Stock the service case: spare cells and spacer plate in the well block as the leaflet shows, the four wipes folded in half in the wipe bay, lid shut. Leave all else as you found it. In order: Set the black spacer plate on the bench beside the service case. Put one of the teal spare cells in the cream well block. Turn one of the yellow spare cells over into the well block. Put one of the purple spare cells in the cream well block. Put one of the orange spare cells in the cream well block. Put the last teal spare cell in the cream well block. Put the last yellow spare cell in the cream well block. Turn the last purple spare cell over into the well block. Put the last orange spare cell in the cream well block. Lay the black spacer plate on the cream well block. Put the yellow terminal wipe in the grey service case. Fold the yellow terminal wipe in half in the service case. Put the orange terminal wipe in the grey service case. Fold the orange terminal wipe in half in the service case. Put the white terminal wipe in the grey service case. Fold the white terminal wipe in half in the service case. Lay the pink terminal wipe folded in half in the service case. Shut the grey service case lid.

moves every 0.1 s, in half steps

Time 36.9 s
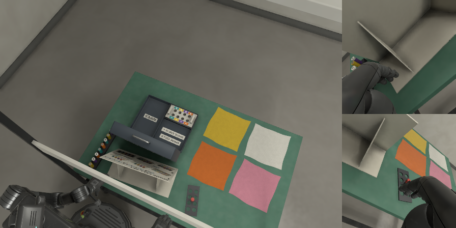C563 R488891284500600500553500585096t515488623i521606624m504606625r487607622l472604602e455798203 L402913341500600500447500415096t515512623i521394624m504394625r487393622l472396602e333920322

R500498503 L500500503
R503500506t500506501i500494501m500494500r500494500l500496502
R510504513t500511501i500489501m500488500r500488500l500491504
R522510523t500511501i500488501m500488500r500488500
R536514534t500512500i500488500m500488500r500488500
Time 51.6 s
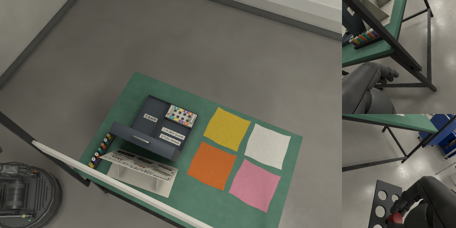C563 R289905264500600500600500510013t515524625i522551626m505553626r488547622l472549609e214815221 L272913360500600500400500491096t515512623i521394624m504394625r487393622l472396602e214919400

B504571429
B504569431
B504567433
B504564435
B504563436
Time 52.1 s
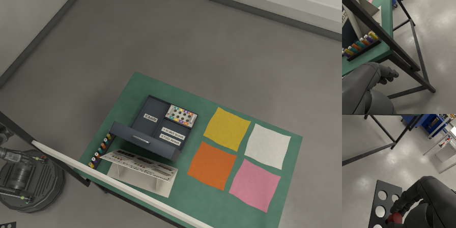C563 R265905279500600500599500486013t515524625i522551626m505553626r488547622l472549609e179815260 L271913376500600500401500514096t515512623i521394624m504394625r487393622l472396602e226919432

B504560440
B503557443
B503552447
B502549451
B502545455
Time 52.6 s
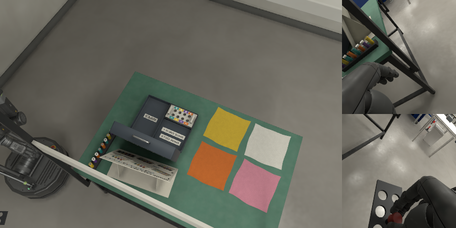C563 R246905299500600500593500463013t515524625i522551626m505553626r488547622l472549609e159815296 L274913392500600500407500537096t515512623i521394624m504394625r487393622l472396602e241919454

B501541459
B501536464
B501531469
B501526474
B500521479
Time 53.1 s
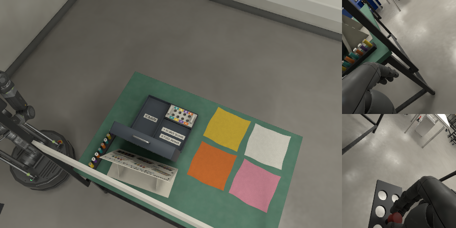C563 R238905311500600500588500452013t515524625i522551626m505553626r488547622l472549609e150815321 L277913400500600500412500548096t515512623i521394624m504394625r487393622l472396602e253919467

B500516484
B500511489
B500505495
hold
hold
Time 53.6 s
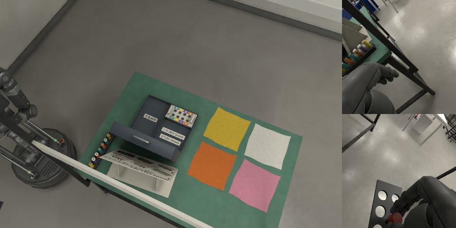C563 R236905314500600500586500450013t515524625i522551626m505553626r488547622l472549609e149815328 L278913401500600500414500550096t515512623i521394624m504394625r487393622l472396602e256919470

B500501499
B500505497
B501511492
B501519486
B502526481
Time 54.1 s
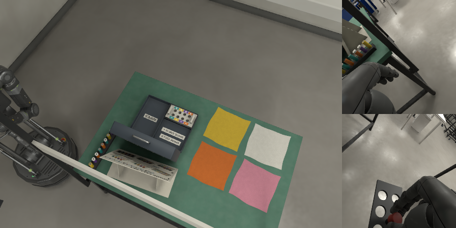C563 R235905318500600500585500447013t515524625i522551626m505553626r488547622l472549609e148815333 L280913404500600500415500553096t515512623i521394624m504394625r487393622l472396602e260920473

B503533477
B503540472
B503546467
B504551463
B506556460
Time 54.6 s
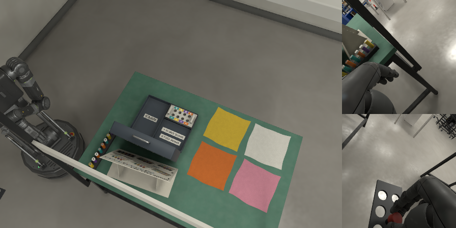C563 R234905337500600500578500437013t515524625i522551626m505553626r488547622l472549609e150815360 L289913417500600500422500563096t515512623i521394624m504394625r487393622l472396602e276920487

B506559457
B506563454
B507566452
B507568451
B507570450
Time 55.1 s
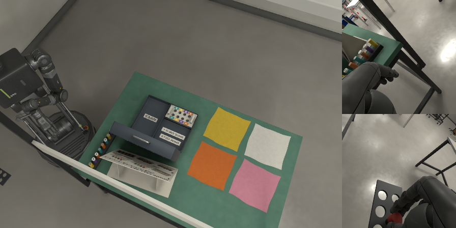C563 R237905363500600500565500424013t515524625i522551626m505553626r488547622l472549609e158815401 L306913432500600500435500576096t515512623i521394624m504394625r487393622l472396602e305919503

B507570450
B507570450
B507569450
B507567451
B506564453
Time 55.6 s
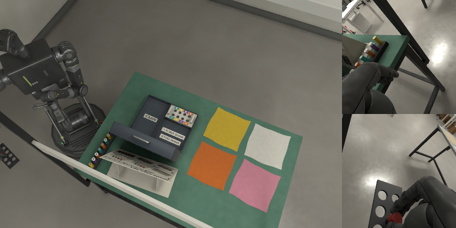C563 R245905388500600500551500414013t515524625i522551626m505553626r488547622l472549609e175815443 L324913444500600500449500586096t515512623i521394624m504394625r487393622l472396602e338919514

B506562455
B505558459
B505552463
B504547466
B504541470
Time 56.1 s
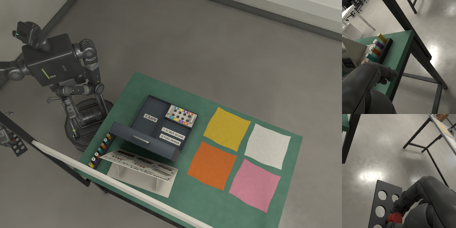C563 R256905410500600500536500407013t515524625i522551626m505553626r488547622l472549609e195815474 L343913452500600500464500593096t515512623i521394624m504394625r487393622l472396602e367919519

B503534475
B502528480
Ri498491496m500490494 B501521485
B501514490
B500507495
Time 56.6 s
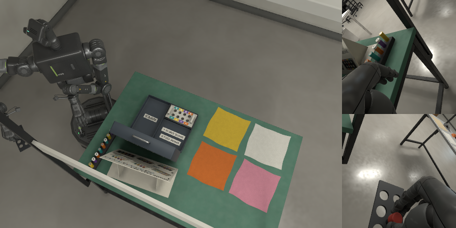C563 R260905417500600500531500405013t516524625i521552626m504553625r488547622l472549609e205815487 L350913454500600500470500595096t515512623i521394624m504394625r487393622l472396602e380919519

hold
hold
hold
Rt499519495i500490496
hold
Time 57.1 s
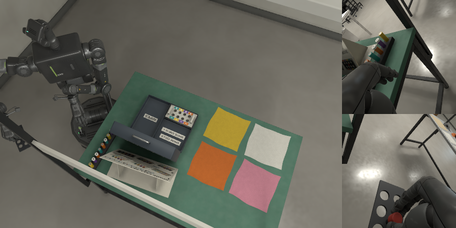C563 R260905418500600500530500405013t516524625i521552626m504552625r488547622l472549609e205815487 L350913454500600500470500595096t515512623i521394624m504394625r487393622l472396602e380919520

hold
hold
hold
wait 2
Li501500500r500513502l500503502
Li502500500m501500500r501546492l502524507
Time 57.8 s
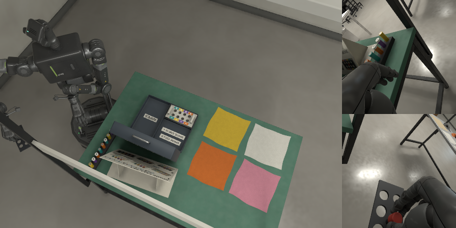C563 R260905418500600500530500405013t516524625i521552626m504553625r488547622l472549609e205815487 L350913454500600500470500595096t515512623i521394624m504394625r487396622l472396603e381919520

Lm502500500r502561468l506556494
Li502500500r502551450l507562465
Lr501521456l505539454
Rt498519495 Lr501505474l502511463
Ll500500487
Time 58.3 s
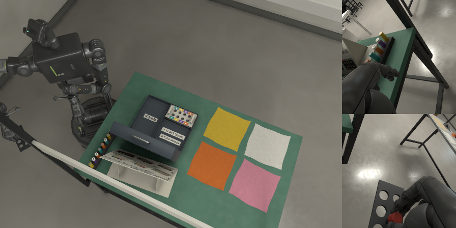C563 R260905418500600500530500405013t515524625i521552626m504553625r488547622l472549609e205815487 L350913454500600500470500595096t515512623i524395624m506394625r490460569l479462563e381919520

Lt500499500i500503501m500501500r501501496l500499494
L509498494500498500500t500494501i500510501m500507500r500500498
L517494489t500489501i500514501m500512500
L530490479500494500500t500485501i500512500m500512500
L543484469500490500500t500487501i500510500m500512500e495494480
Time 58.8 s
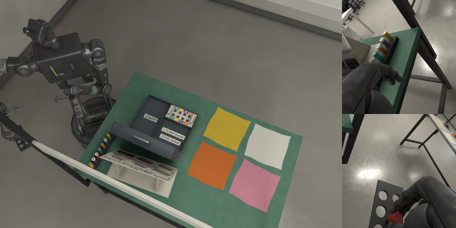C563 R260905418500600500530500405013t515524625i521551626m504553625r488547622l472549609e205815487 L355912451500600500466500594076t515499624i524409626m506406625r490460566l478461559e381919518

L556480460500488500500t500488500i500511500m500512500e490492476
L561480457500486500500t500487500i500511500m500512500e495490472
L541486471t500489500i500511500m500512500
Lt500489500i500505500m501511500
R503498500 Lt500498500i500505500m501505500
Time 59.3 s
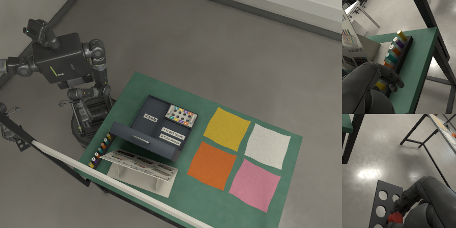C563 R260905417500600500530500405013t515524625i521551626m504553625r488547622l472549609e205815487 L364908444500600500460500591043t515482625i524424626m506424625r490460566l478461559e380917513

Lt500498500i500503500m500504500
Li500502500m500501500
Lt500492499i500504499m500505499r500500499l501500499
Lt500497500i500501500m500501500r501500500l501500500
L504498499t500499500r500500501
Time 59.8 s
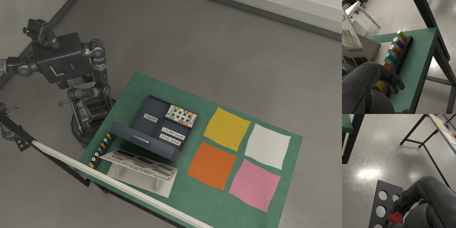C563 R260905418500600500530500405013t515524625i521551626m504553625r488547622l472549609e205815487 L364908444500600500460500591035t515478624i524428625m506428625r490460565l479461559e380917513

Lr500500501l500500501
hold
L503500500
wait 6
L509500494501498501500
L516500487501496501500e511496489
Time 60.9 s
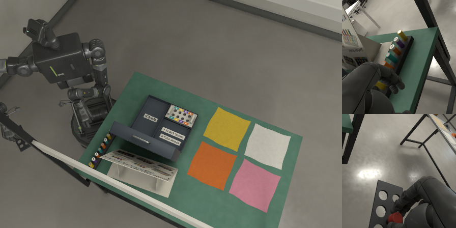C563 R260905418500600500530500405013t515524625i521551626m504553625r488547622l472549609e205815487 L365908444500600500459500591038t515480625i524427626m506427625r490460566l479461560e381917513

L527500479500496500500e530494479
L538500471500494500500e544492474
L550500459500490500500e555486465
L557500452499488501500e563482464
L560500450499488501500e548482469
